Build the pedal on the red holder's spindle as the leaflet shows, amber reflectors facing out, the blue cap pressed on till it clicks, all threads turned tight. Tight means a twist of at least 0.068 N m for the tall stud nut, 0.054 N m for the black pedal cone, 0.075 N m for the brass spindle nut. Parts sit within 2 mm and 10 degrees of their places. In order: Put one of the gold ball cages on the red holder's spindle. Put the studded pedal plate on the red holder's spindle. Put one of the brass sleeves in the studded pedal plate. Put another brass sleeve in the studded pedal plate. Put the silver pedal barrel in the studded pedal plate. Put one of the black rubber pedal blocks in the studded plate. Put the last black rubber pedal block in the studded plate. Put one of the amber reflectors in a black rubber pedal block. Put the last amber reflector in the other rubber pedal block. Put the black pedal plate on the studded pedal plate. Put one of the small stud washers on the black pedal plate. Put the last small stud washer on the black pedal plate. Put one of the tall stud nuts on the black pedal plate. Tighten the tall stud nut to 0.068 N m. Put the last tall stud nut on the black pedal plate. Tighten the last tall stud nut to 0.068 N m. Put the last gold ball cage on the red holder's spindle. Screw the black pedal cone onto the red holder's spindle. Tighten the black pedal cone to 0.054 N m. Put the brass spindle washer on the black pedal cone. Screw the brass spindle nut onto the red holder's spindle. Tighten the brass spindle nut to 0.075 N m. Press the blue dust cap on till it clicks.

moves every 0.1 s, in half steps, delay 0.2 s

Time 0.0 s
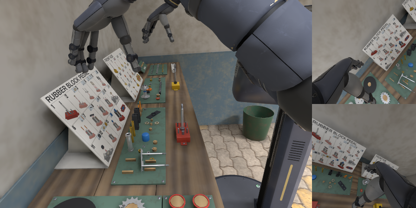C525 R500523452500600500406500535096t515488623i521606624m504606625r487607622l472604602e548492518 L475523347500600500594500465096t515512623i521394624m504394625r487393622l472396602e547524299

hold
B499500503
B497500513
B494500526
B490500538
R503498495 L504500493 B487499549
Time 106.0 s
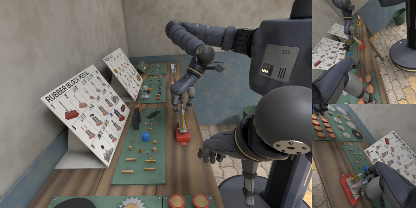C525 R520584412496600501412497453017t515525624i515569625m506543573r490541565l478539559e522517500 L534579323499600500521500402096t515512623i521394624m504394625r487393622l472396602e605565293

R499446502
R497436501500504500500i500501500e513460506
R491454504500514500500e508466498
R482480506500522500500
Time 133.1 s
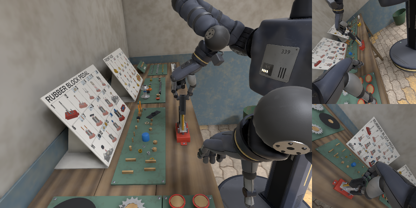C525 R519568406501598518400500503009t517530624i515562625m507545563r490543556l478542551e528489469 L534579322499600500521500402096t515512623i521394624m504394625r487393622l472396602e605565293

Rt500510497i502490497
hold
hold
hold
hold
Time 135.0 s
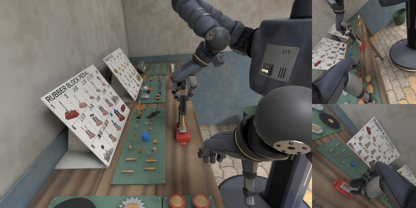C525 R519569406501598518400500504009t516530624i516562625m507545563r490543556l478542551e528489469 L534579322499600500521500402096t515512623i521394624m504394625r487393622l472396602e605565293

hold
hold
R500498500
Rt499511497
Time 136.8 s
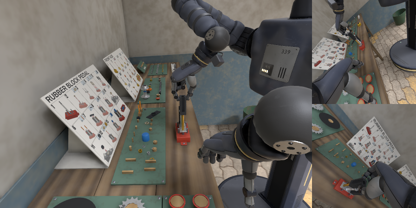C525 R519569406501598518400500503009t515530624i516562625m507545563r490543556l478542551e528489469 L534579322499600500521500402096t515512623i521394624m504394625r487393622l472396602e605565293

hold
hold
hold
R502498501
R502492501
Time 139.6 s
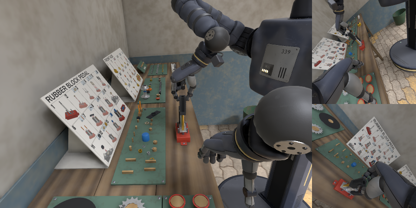C525 R519569406501598518400500504009t517530624i516562625m507545563r490543556l478542551e528489469 L534579322499600500521500402096t515512623i521394624m504394625r487393622l472396602e605565293

R500496500
hold
hold
hold
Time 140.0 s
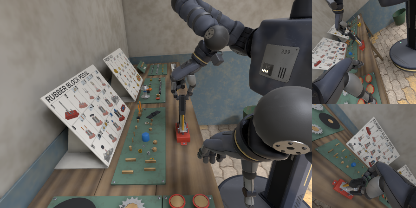C525 R519568406501598518400500503009t517530624i516562625m507545563r490543556l478542551e528489469 L534579322499600500521500402096t515512623i521394624m504394625r487393622l472396602e605565293

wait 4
R502500501
R503500502
R503502502
R502506501
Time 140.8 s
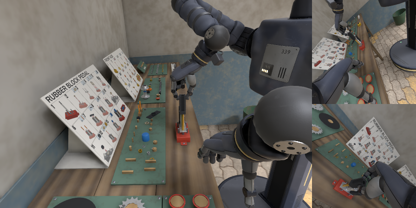C525 R519568406501598518400500504009t517530624i516562625m507545563r490543556l478542551e528489469 L534579322499600500521500402096t515512623i521394624m504394625r487393622l472396602e605565293

R500508500
R500506500
hold
hold
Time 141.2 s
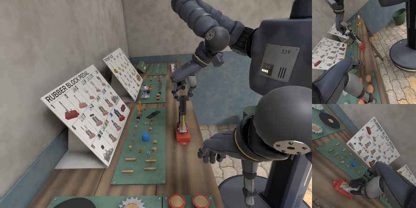C525 R519569406501598518400500504009t517530624i516562625m507545563r490543556l478542551e528490469 L534579322499600500521500402096t515512623i521394624m504394625r487393622l472396602e605565293

hold
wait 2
R501508498501500498500e503498492
R499520497504498498500
R499536494
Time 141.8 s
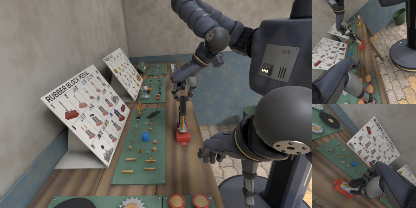C525 R519569406501598518400500503009t517530624i516562625m507545563r490543556l478542551e528490469 L534579322499600500521500402096t515512623i521394624m504394625r487393622l472396602e605565293

R500548493
R499554494
R499552497
R501538498
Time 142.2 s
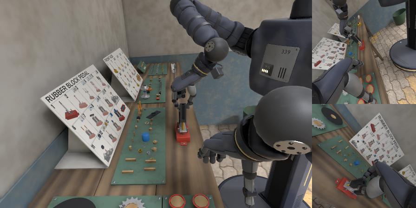C525 R519578405502598520400501503009t516530624i516562625m507545563r490543556l478542551e526493465 L534579322499600500521500402096t515512623i521394624m504394625r487393622l472396602e605565293

R500524500e489524495
R501514503e488524504
R500508507e490522508
Re495512508
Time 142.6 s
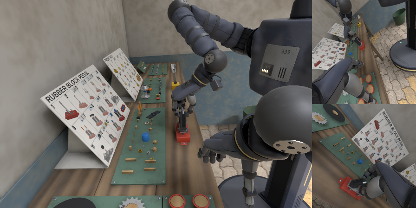C525 R519586405502598520400501503009t516530624i516562625m507545563r490543556l478542551e523498462 L534579322499600500521500402096t515512623i521394624m504394625r487393622l472396602e605565293

hold
hold
hold
R501498503500502500500
R499492502500504500500
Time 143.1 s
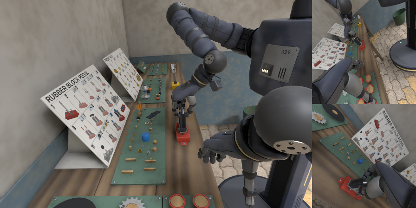C525 R519586405501598519400501503009t516530624i516562625m507545563r490543556l478542551e522501464 L534579322499600500521500402096t515512623i521394624m504394625r487393622l472396602e605565293

R499486497
R500484493500502500500
R501494494
R499504497
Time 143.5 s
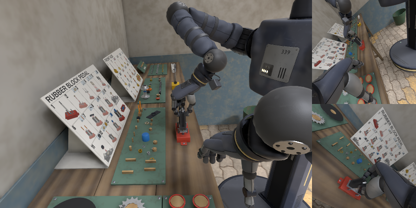C525 R519585405502598519400501504009t516530624i516562625m507545563r490543556l478542551e522501464 L534579322499600500521500402096t515512623i521394624m504394625r487393622l472396602e605565293

R500506500
hold
hold
hold
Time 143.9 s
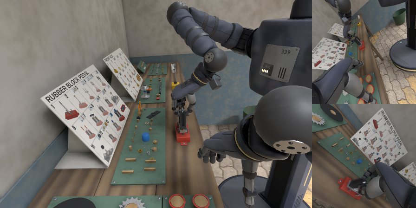C525 R519584405502598519400501505009t516530624i516562625m507545563r490543556l478542551e522501463 L534579323499600500521500402096t515512623i521394624m504394625r487393622l472396602e605565293

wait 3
R498504499
R498506499500498500500
R500508500
R501508503
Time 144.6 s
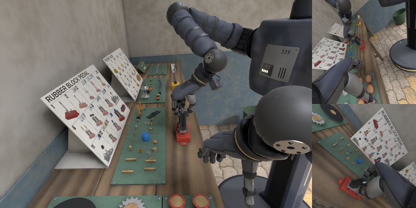C525 R519585405502598519400501505009t516530624i516562625m507545563r490543556l478542551e522501463 L534579323499600500521500402096t515512623i521394624m504394625r487393622l472396602e605565293

R500506504
R500504504
R501502503
hold
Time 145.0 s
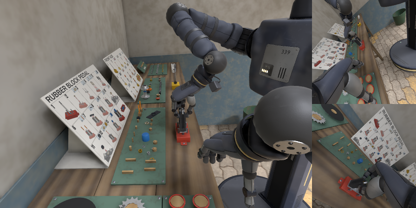C525 R519586405502598519400501504009t516530624i516562625m507545563r490543556l478542551e522502464 L534579322499600500521500402096t515512623i521394624m504394625r487393622l472396602e605565293

hold
Rt500505499i500495499
Rt499500500i500499500
Rt500498500i500501500
Rt500497500i500502500
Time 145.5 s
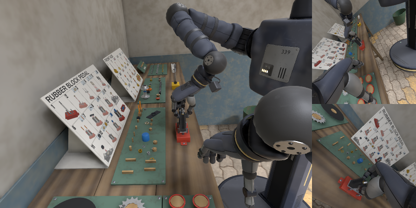C525 R519587405502598519400501504009t516530624i516563626m507545563r490543556l478542551e522502464 L534579322499600500521500402096t515512623i521394624m504394625r487393622l472396602e605565293

Rt500497500i500504500
Rt500497500
Rt500498500i500504500m500499504r500498502l500499501
Rm500499506r500498506l501498505
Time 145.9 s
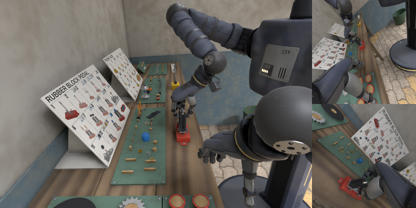C525 R519587405502598519400501504015t516526624i516566626m507545563r490543556l478542551e522502464 L534579322499600500521500402096t515512623i521394624m504394625r487393622l472396602e605565293

Rr500500505l500499503
Rm500500506r500500503l501499505
Rm500500506r500500502l501499504
Ri499500500r500500502l501499504
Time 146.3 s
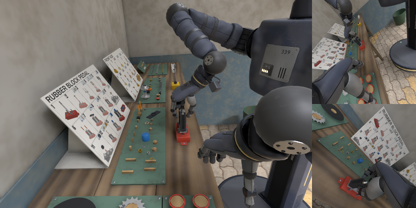C525 R519587405502598519400501504017t515525624i516569626m507544568r490541561l478540555e522502464 L534579322499600500521500402096t515512623i521394624m504394625r487393622l472396602e605565293

Rr500500502
Rr500500502
Rr500500502l500500501
R500492500
R500480500r500500501
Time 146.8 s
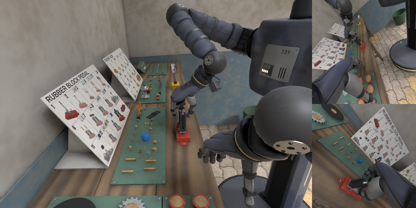C525 R519587405502598519400501504017t515525624i515569626m507544574r490541564l479539559e522502464 L534579322499600500521500402096t515512623i521394624m504394625r487393622l472396602e605565293

R501462503r500499501
R501442503
R490442513t499504501i500494500e514466530
R476460527497500501500
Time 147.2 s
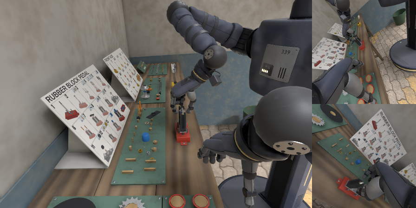C525 R519579406502598519400501504017t515525624i515569626m507544574r490540566l478539560e523498467 L534579322499600500521500402096t515512623i521394624m504394625r487393622l472396602e605565293

R460480546496500500500t500504500
R441490564494500501500t501504499i501495499
R432494575493500500500t500502500i500499500
R430498579493500500500t500501500e513518607
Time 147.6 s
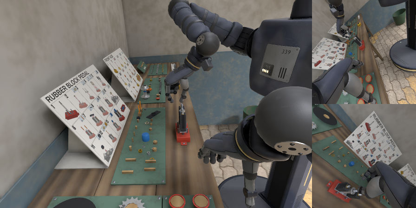C525 R512573413502599517400501504010t515529625i515564626m507544574r490540566l478539560e525495476 L534579322499600500521500402096t515512623i521394624m504394625r487393622l472396602e605565293

R430504579492500502500e518522599
R431512577492500502500e520530593
R432524575492500502500e521536584
R432534575492500502500e523540573
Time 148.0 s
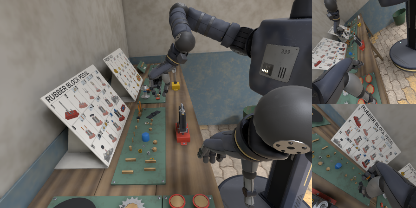C525 R497573430501599511400501504008t515531624i515563626m507544574r490540566l478539560e527500498 L534579323499600500521500402096t515512623i521394624m504394625r487393622l472396602e605565293

R434540572492500502500e521546565
R437544571493500500500e519562564
R441546567493500500500
R446542560492500502500
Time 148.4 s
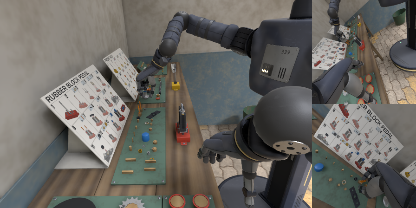C525 R480582447501600504400501504008t515531624i515563626m507544574r490540566l478539560e533512518 L534579322499600500521500402096t515512623i521394624m504394625r487393622l472396602e605565293

R458536545
R478530524
R493520507499500502500
R499508502
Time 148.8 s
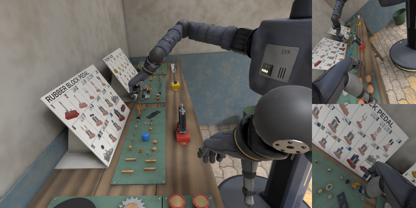C525 R472590457501600501400501503008t515531624i515563626m507544574r490540566l478539560e535518524 L534579323499600500521500402096t515512623i521394624m504394625r487393622l472396602e605565293

hold
hold
R500500500
hold
hold
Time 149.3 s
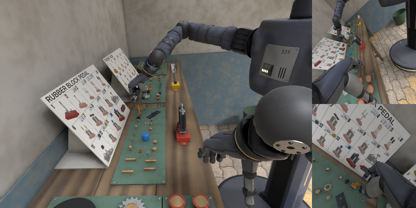C525 R471592458500600500400500504008t515531624i515563626m507544574r490540566l478539560e535520524 L534579322499600500521500402096t515512623i521394624m504394625r487393622l472396602e605565293

R500508500500502500500
R500516500
R500522500
R500524500
R500520500e497516501
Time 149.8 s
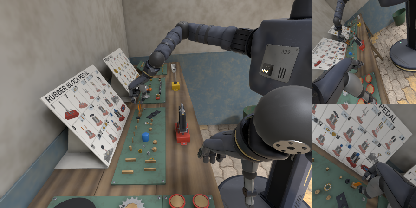C525 R471595458500600500400500504008t515531624i515563626m507544574r490540566l478539560e535521524 L534579322499600500521500402096t515512623i521394624m504394625r487393622l472396602e605565293

R500514500e497520501
hold
hold
hold
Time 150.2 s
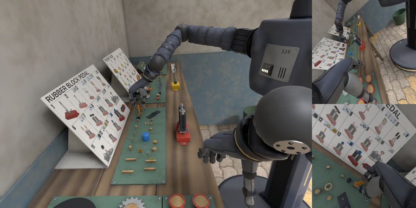C525 R471598458500600500400500504008t515531624i515563626m507544574r490540566l478539560e534524524 L534579323499600500521500402096t515512623i521394624m504394625r487393622l472396602e605565293

Rt500505500i501494500
hold
Rt500505500i501493500
Rt500505500i501493500
Rt500505500i501494500
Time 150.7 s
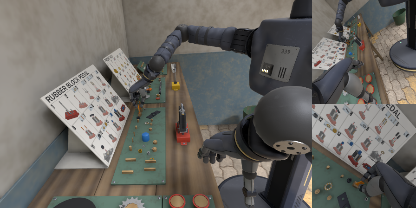C525 R471598458500600500400500504001t515535624i516557626m507544574r490540566l478539560e534524524 L534579323499600500521500402096t515512623i521394624m504394625r487393622l472396602e605565293

Rt500505500i501495499
Rt500502500i500497499
Rt500505498i501493498
Rt501509496i502489496m500500497r500500497l501500497
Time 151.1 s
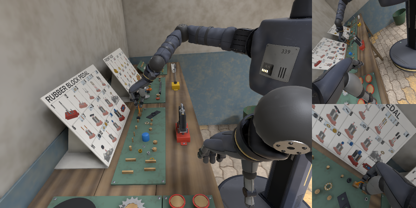C525 R471598458500600500400500504000t515538625i517553626m507544574r490540566l478539560e534524524 L534579322499600500521500402096t515512623i521394624m504394625r487393622l472396602e605565293

Rt501511495i502487495
Rt501511496m500500497r500500497
R500496500m500500497r500500497l501500497
R502486501i502489496m500500497
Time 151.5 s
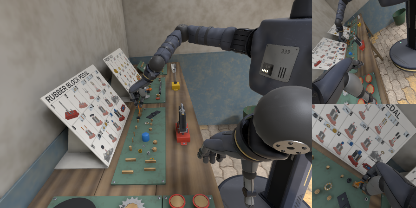C525 R471598458500600500400500504000t515539624i517552626m507544571r490540563l479539557e534524524 L534579322499600500521500402096t515512623i521394624m504394625r487393622l472396602e605565293

R502476501m500500497r500500497
R500470500m500500497r500501497l500500498
R501468498
R505468496498496499500m500500497r500501497l500501498
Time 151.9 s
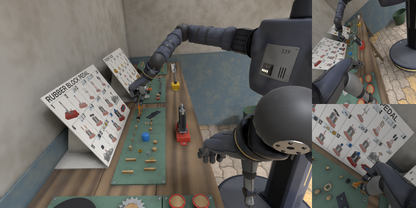C525 R471594458500600500400500504000t515539624i517552626m507544568r490540560l479539555e535523524 L534579323499600500521500402096t515512623i521394624m504394625r487393622l472396602e605565293

R511474493498490499500
R519482488497482498500m500500497r500501498
R526484481496474495500m500501498l500501499
R531482477496468495500
